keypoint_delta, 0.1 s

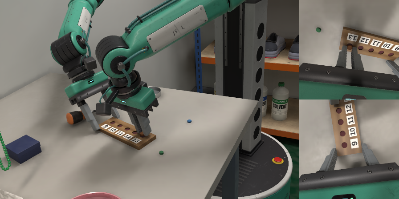R -162 446 798, 36 87 -34, -69 1 -72, 59. L -59 434 719, 17 97 20, -77 1 64, 12. Camera 463, -4 45 89, 100 10 0

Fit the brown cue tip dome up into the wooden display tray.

R500500500493500493507500507 L500501500504500496497500502
